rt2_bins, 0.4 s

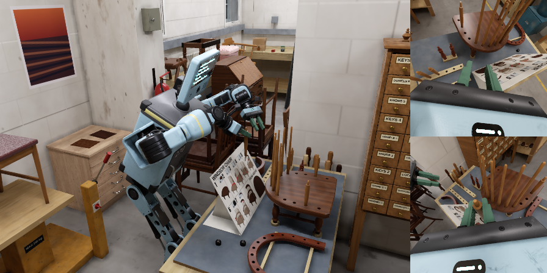R 478 -70 1187, 52 63 -57, 77 -64 -1, 16. L 462 203 1115, 63 -44 -64, -58 -82 0, 30. Base. Camera 890 -1379 1755, -40 83 -39, 91 42 -2

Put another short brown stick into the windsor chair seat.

0 150 58 127 129 127 118 254 142 199 111 128 129 164 185 128 128 128
